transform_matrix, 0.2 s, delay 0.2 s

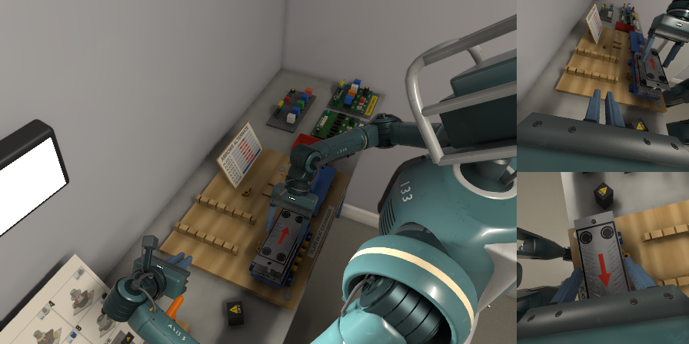R 361 31 118, -9 48 -87, 98 21 1, 76. L 486 267 164, 18 -81 -56, -98 -21 0, 10. Base. Camera 69 565 946, 41 -57 -71, -80 -60 2
right matrix: -0.186 0.978 -0.092 0.361 0.853 0.207 0.479 0.031 0.487 0.011 -0.873 0.118; gripper: 0.076
left matrix: 0.113 -0.978 0.176 0.486 -0.547 -0.210 -0.810 0.267 0.829 -0.005 -0.559 0.164; gripper: 0.010
base: 0.000 0.000 0.000

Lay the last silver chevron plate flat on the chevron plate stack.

right matrix: -0.188 0.978 -0.089 0.361 0.851 0.207 0.482 0.031 0.490 0.015 -0.871 0.098; gripper: 0.066
left matrix: 0.113 -0.978 0.176 0.485 -0.547 -0.210 -0.810 0.267 0.829 -0.005 -0.559 0.164
